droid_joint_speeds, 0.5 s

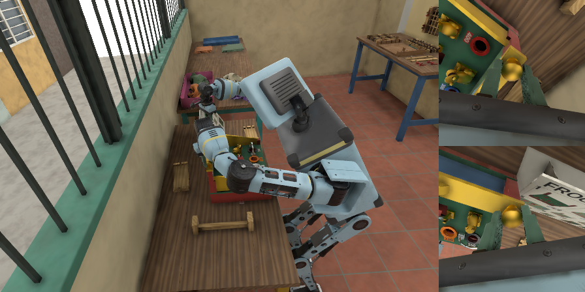R joints 136 62 -91 86 -83 104 -9, 527 -436 269, 0 0 -100, 55 -83 0, 29. L joints 130 0 -83 69 -82 100 3, 528 -51 269, 0 -1 -100, 92 40 -1, 29. Torso joints 378. Base. Camera 440 932 1065, 2 -81 -58, -100 3 -8

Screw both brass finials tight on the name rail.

[0.02, 0.00, -0.04, -0.01, 0.01, -0.02, 1.94, 1.00, -0.05, -0.02, 0.07, -0.02, -0.07, 0.05, -2.01, 1.00, 0.001, 0.000, 0.000, 0.000]
